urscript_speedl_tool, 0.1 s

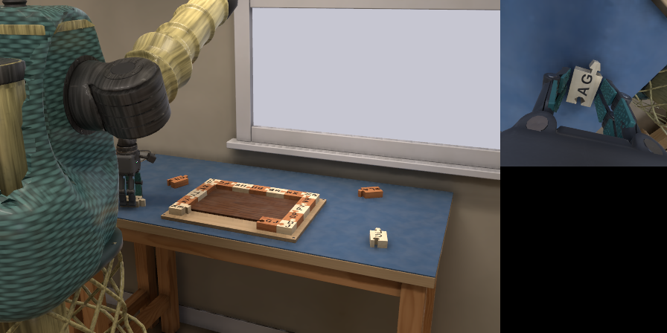R -384 650 1606, 0 100 0, -12 0 -99, 55. Base. Camera 678, 0 33 95, 100 1 0

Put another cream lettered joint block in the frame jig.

speedl(in_tool([0.000, 0.000, 0.000, 0.00, 0.00, 0.00]), a=5)
rq_move(217)
set_base([0.000, 0.000, 0.00])
